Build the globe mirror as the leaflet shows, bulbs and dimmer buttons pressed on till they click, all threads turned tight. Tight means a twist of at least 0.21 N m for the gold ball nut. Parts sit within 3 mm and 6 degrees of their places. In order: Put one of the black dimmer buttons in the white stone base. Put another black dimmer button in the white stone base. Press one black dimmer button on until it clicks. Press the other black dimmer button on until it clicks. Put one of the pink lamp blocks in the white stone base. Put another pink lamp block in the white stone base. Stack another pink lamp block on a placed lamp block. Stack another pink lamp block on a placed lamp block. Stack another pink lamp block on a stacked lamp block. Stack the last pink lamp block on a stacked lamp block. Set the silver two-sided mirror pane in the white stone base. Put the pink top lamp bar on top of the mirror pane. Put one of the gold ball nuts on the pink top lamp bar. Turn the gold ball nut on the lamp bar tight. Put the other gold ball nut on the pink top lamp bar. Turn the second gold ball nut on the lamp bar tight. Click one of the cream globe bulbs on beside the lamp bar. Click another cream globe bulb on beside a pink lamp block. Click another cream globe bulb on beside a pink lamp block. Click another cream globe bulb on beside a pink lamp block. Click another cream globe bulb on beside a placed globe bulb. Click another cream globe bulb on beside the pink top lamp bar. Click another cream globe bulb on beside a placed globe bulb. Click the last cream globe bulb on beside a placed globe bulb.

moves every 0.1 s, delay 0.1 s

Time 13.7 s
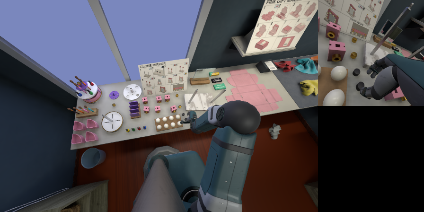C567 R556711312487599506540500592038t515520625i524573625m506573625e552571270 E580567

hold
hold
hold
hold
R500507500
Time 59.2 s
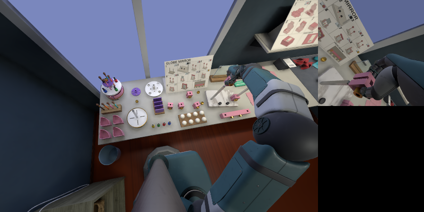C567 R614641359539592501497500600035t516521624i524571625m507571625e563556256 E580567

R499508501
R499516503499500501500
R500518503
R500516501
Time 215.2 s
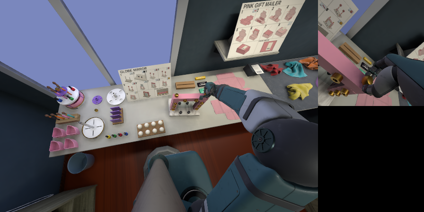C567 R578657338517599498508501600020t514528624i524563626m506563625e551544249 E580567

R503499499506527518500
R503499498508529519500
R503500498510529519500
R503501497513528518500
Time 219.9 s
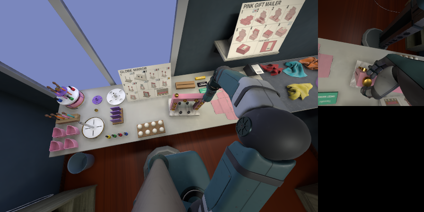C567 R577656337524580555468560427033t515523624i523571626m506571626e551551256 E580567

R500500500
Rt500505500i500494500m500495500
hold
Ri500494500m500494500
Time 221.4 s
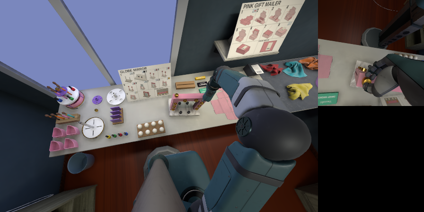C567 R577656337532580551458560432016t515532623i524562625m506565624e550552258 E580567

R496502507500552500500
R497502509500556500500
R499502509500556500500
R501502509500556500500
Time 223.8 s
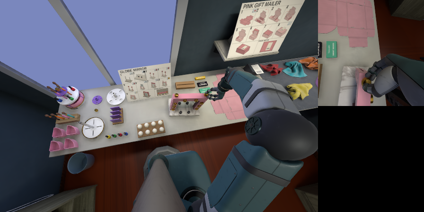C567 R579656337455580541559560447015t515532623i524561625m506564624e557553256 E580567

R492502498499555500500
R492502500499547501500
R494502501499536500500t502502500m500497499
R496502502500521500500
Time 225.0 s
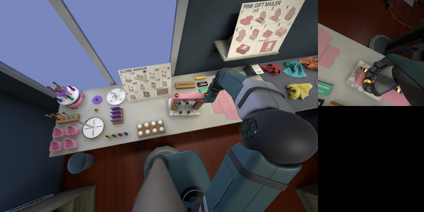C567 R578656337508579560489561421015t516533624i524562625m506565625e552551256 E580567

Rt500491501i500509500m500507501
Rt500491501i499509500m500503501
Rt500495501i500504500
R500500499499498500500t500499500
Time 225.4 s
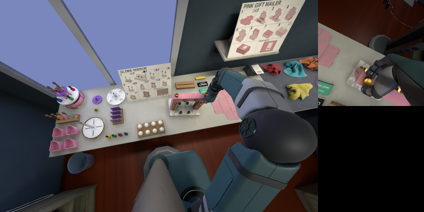C567 R578656337508580560490561421031t516524624i524570625m506570625e552551256 E580567

R502500499499486500500m500501500
R505500500500472500500
R507499501501458500500
R507498502500449500500i500502500
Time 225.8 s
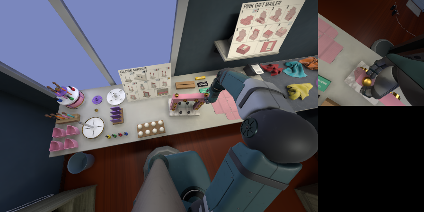C567 R578656337490580559513560421033t516523624i524570625m506571625e554551255 E580567

R507498504500445500500i500501500
R505499505500444500500i500499500
R504499505500444500500i500499500
R503500506501444500500
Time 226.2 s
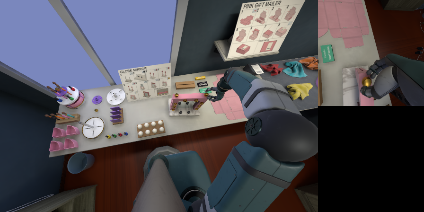C567 R579655337449580532567560456033t516523624i524571625m506571625e558555257 E580567

R502500507501444500500
R500500508500445500500
R498500507500445500500
R497500507500444500500
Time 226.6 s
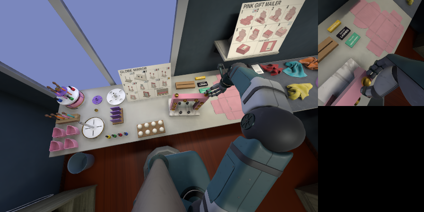C567 R579655339442580484577560521033t516523624i524571625m506571625e560562262 E580567

R496500506500444500500
R494500505501444500500
R493499503501444500500
R493499501500445500500
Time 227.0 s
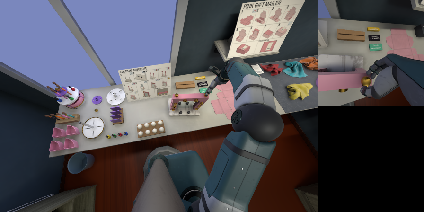C567 R579655340468580449542560568033t516523624i524571625m506571625e559567266 E580567

R492500500500445500500
R492500499500444500500
R493500497500444500500
R494500496500444500500
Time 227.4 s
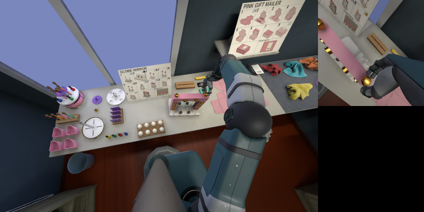C567 R577655340517580442478560577033t516523624i524571625m506571625e555568268 E580567

R495499495500444500500
R496499494500444500500
R497500492500445500500
R498500492499445500500
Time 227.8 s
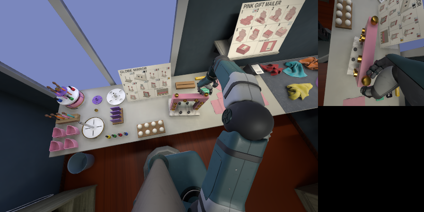C567 R576655339555580475428560534033t516523624i524571625m506571625e551563265 E580567

R500499492499444500500
R502500492500444500500
R504501493500444500500
R505501494500446500500
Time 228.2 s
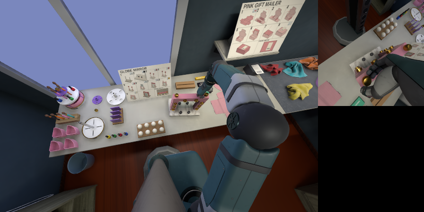C567 R577655337552580530431560461033t516523624i524571625m506571625e550554259 E580567

R504502496500454500500
R504501497500465500500
R503500498500480500500
R501500500
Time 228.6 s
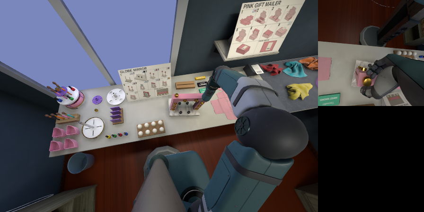C567 R577656337525580555466561428033t516523624i524570625m506571625e551551257 E580567

hold
hold
Rt499505500i500495500m500495500
hold
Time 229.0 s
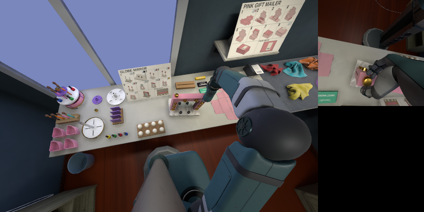C567 R577656337524580555468561427033t516523624i524570625m506571625e551552257 E580567

Rt500505500i500495500m500495500
R500500500t500505500i500495500m501500500
Rt500504500i500495500
Rt500502500i500495500
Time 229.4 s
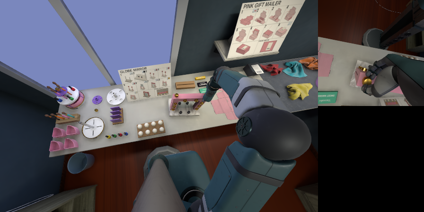C567 R577656337524580555468560427022t515529625i524564626m507568626e551552257 E580567

Rt500504499i499498499m499496499
Rt501507498i499497499m499495499
R500500501500502500500t501509497i499495498m499494498
R498501502499513500500t501507498i499496499m500495499
R496501503499528500500t500505499
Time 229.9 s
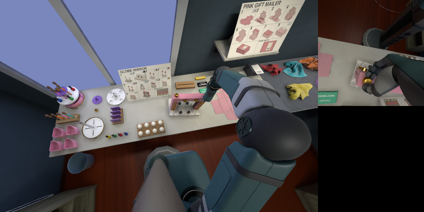C567 R577656337526580554465560428018t515531624i524563625m506567625e551552257 E580567

R495502505500542500500m500495499
R496502507500551500500
R497502508500555500500
R498502509500557500500
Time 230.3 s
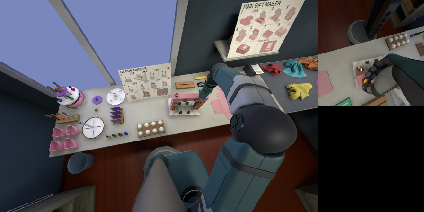C567 R576656338554580527429560464019t515531624i523563625m506567626e550557262 E580567

R500502509500557500500
R503502509500556500500
R505502508501556500500
R506502507501557499500
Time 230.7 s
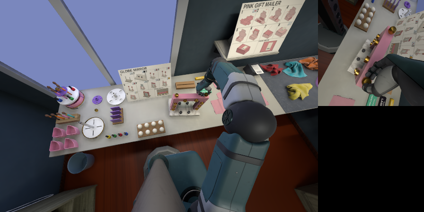C567 R576656339556580477426560529018t515531624i523562625m506566626e552564266 E580567

R508502506500557500500
R509502504500556500500
R509502502500556500500
R510502501500557500500
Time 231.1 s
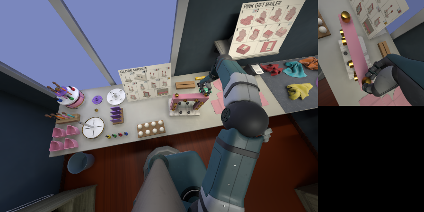C567 R577656340520580443473561575018t515530624i523562625m506566625e556569268 E580567

R510502499500557500500
R509501497501556500500
R509501495500557500500
R507502493500557500500
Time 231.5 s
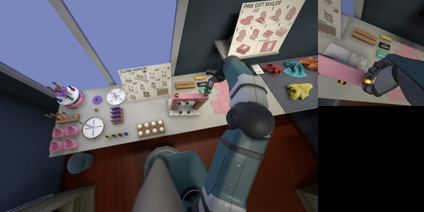C567 R578656340471580447538560570018t515530624i523562625m506565625e559567266 E580567

R506502492500556500500
R504501491500556500500
R502502491500556500500
R500502491500556500500
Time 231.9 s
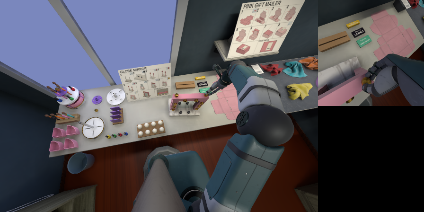C567 R579656339443580481576560525018t515530624i523562625m506565625e560562262 E580567

R498501491499556500500
R496501491499556500500
R494502493500556500500
R493502494500556500500
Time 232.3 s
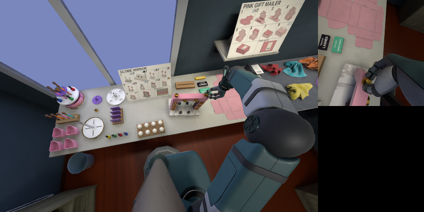C567 R579656337451580535565560453018t514530624i523561625m506565625e557553256 E580567

R492501496499556500500
R492501498499555500500
R492502500499546500500
R494502501500536500500
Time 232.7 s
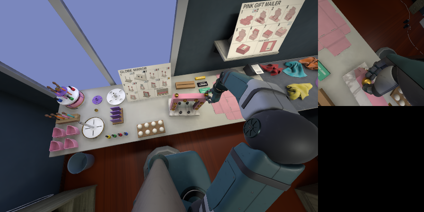C567 R578656337488580559516560422018t514531624i523562625m506565625e554551255 E580567

R497502502500520500500
R499502502500507500500
hold
hold
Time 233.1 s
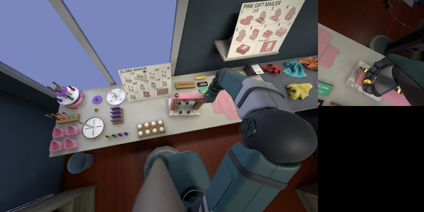C567 R578656336508580560489560421018t514531624i523562625m506565625e552551256 E580567

Rt500505499i500498499m500498499
R500501502t500502500i500499500m500499500
Rt500499500i500501500m500501500
Rt500496500i500503500m500503500
Rt500494500i500505500m500505500
Rt501492500i500508500m500506500
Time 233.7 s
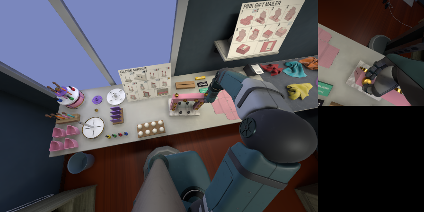C567 R578656337508580560489560421022t514528624i524564625m506567625e552551256 E580567

Ri500508500m500504500
Rt501498500i500504500m500504501
R500501499499497500500i500503500
R502501499499486500500m500504501
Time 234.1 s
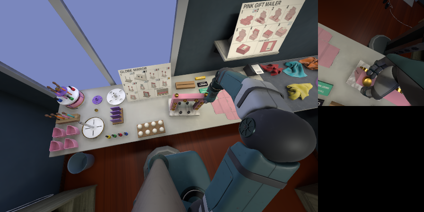C567 R578656337508580560489560421032t515522624i523570625m506570625e552551256 E580567

R504500500500472500500
R506499501500458500500i501503501
R508499502500448500500
R508499503500445500500m500499500
